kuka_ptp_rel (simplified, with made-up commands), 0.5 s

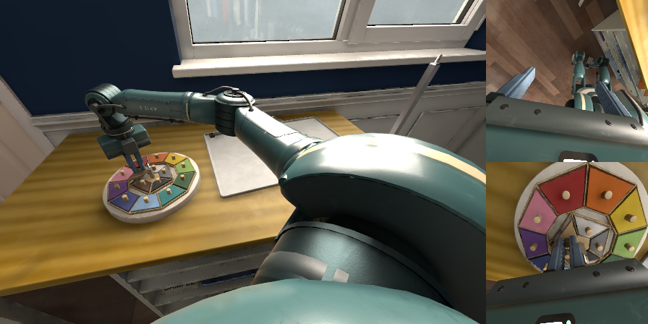R joints 85 28 -82 63 -96 93 44, 591 -205 69, 0 0 -100, -17 -99 -1, 10. L joints 12 140 24 100 -32 108 -154, 276 312 423, 0 0 -100, 0 -100 0, 110. Torso joints 373. Base. Head -52 40. Camera 82 -67 445, 47 -60 -64, -79 -61 0

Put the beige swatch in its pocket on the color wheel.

R: PTP_REL {A1 -1.82, A2 0.02, A3 -0.52, A4 -0.13, A5 -0.77, A6 -1.98, A7 -0.13}
R: GRIP(0.0)
L: PTP_REL {A1 -0.07, A2 0.06, A3 0.03, A4 -0.04, A5 0.02, A6 -0.03, A7 -0.01}
